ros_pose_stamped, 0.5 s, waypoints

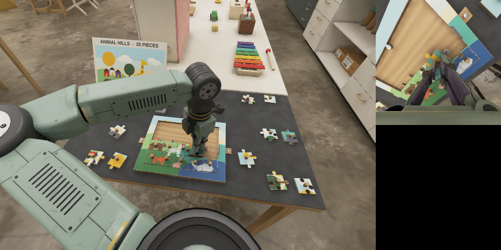R 565 30 49, 0 0 -100, -76 -65 0, 8. Base. Camera 233 12 529, 65 10 -75, 15 -99 0
pose: {position: {x: 0.5648, y: 0.0304, z: 0.0486}, orientation: {x: 0.909, y: -0.416, z: -0.002, w: 0.000}}
gripper: {position: 0.0082}
base: {forward: 0.0000, left: 0.0000, turn_left: 0.000}

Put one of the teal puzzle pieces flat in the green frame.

pose: {position: {x: 0.5639, y: 0.0303, z: 0.0455}, orientation: {x: 0.908, y: -0.420, z: -0.001, w: 0.000}}
gripper: {position: 0.0002}
